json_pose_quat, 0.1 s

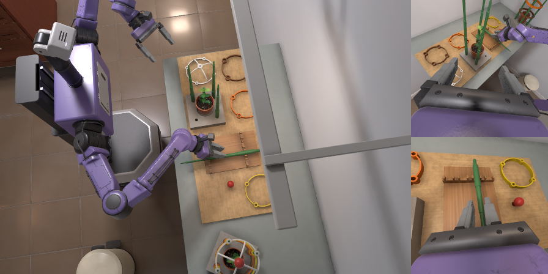R 590 -336 74, 73 -18 -66, 2 -96 28, 25. L 412 42 309, 52 -62 -59, -76 -65 0, 94. Base. Camera 498 -697 1477, 2 30 -95, 99 -14 -2
{"right": {"position": [0.590, -0.336, 0.074], "rotation": [0.126, 0.908, 0.066, 0.395], "gripper": 0.025}, "left": {"position": [0.412, 0.042, 0.309], "rotation": [0.191, 0.808, -0.375, 0.412], "gripper": 0.094}, "base": [0.000, 0.000, 0.000]}

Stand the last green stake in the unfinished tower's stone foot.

{"right": {"position": [0.616, -0.341, 0.052], "rotation": [0.125, 0.908, 0.067, 0.395]}, "base": [0.000, 0.000, 0.001]}
